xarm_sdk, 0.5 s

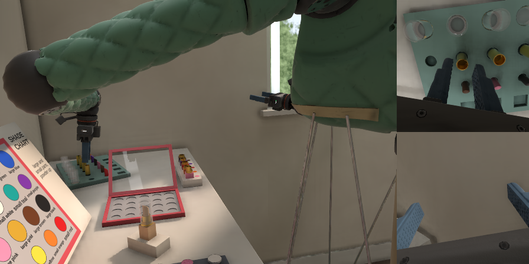R 510 -449 1004, 99 -2 17, -2 -100 1, 110. L 850 232 857, 10 10 -99, 72 -70 0, 27. Base. Camera -110 883 1155, 57 -79 -20, -82 -58 -5
right.set_servo_cartesian([510.0, -448.6, 1003.8, 4.1, -80.1, 174.8])
right.set_gripper_position(850)
left.set_servo_cartesian([849.9, 232.3, 857.1, -180.0, -8.0, 45.7])
left.set_gripper_position(208)
base.move(0.0, 0.0, 0.0)

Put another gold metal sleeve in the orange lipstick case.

right.set_servo_cartesian([509.9, -448.7, 1003.8, 4.1, -80.1, 174.8])
left.set_servo_cartesian([849.7, 231.8, 834.0, -180.0, -8.0, 45.7])
base.move(0.0, -0.1, 0.0)
